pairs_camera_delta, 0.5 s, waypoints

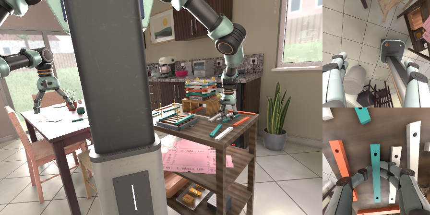R 404 63 1051, 9 96 26, -61 -15 78, 13, tips 0 -16 145, 12 15 146, -12 14 146. L -496 3 811, 9 96 25, 97 -15 21, 126, tips 0 75 145, 12 -74 147, -12 -74 147. Base. Camera 385, -9 -96 -26

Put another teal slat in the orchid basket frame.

R: position x=-35 y=-49 z=-18 rotation rx=+0.7 ry=+7.3 rz=+1.8 grip=-13 thumb thumb_x=+0 thumb_y=+11 thumb_z=-4 index index_x=+0 index_y=-8 index_z=-3 middle middle_x=+0 middle_y=-8 middle_z=-3 | L: position x=+0 y=+0 z=+0
